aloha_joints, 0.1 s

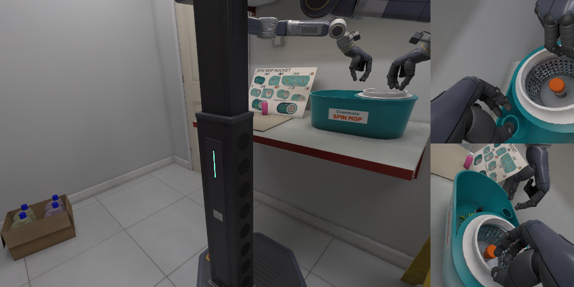R joints 85 76 -91 84 115 -66 -65, 452 -367 1065, 5 9 -99, 57 82 11, 14, tips 14 30 124, 23 59 125, 1 57 126, -10 43 57, -22 41 51. L joints -13 87 -95 55 72 -50 30, 543 -215 1084, 0 0 -100, -71 71 0, 18, tips 17 -30 122, 26 -62 127, 4 -63 127, -10 -40 64, -22 -39 58. Torso joints 721. Base. Camera -645 -504 1203, 65 68 -35, 70 -71 -6
[-0.221, 1.510, -1.659, 0.964, 1.254, -0.879, 0.531, 0.18, 0.017, -0.030, 0.122, 0.026, -0.062, 0.127, 0.004, -0.063, 0.127, -0.010, -0.040, 0.064, -0.022, -0.039, 0.058, 1.484, 1.327, -1.590, 1.471, 2.001, -1.143, -1.134, 0.14, 0.014, 0.030, 0.124, 0.023, 0.059, 0.125, 0.001, 0.057, 0.126, -0.010, 0.043, 0.057, -0.022, 0.041, 0.051, 0.721, 0.000, 0.000, 0.000]

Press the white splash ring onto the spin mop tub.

[-0.049, 1.527, -1.674, 1.132, 1.250, -0.881, 0.547, 0.16, 0.017, -0.031, 0.124, 0.024, -0.061, 0.126, 0.005, -0.062, 0.126, -0.010, -0.040, 0.065, -0.021, -0.039, 0.060, 1.441, 1.385, -1.609, 1.581, 1.993, -1.066, -0.988, 0.60, 0.014, 0.006, 0.125, 0.023, 0.085, 0.126, 0.002, 0.083, 0.126, -0.010, 0.039, 0.062, -0.022, 0.040, 0.055, 0.720, 0.000, 0.000, 0.000]
